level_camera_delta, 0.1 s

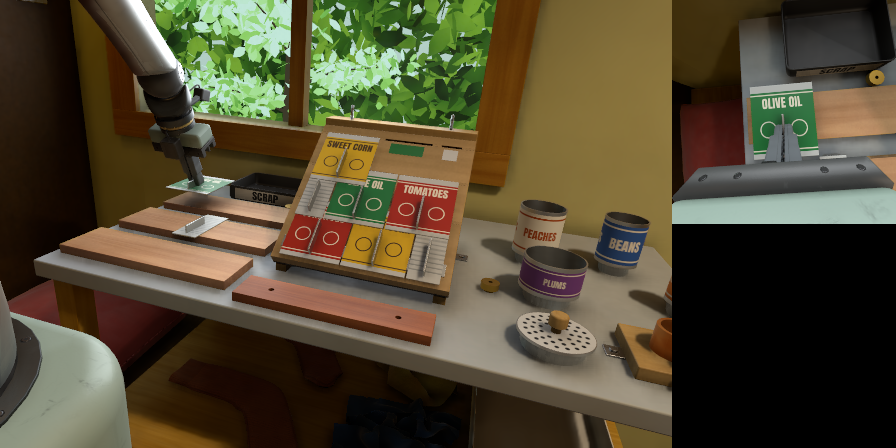R -273 254 916, 12 92 38, 95 0 -31, 2. Base. Camera 326, 2 34 94, 100 -6 0

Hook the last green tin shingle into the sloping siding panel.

R526464473506500498498 B500500500
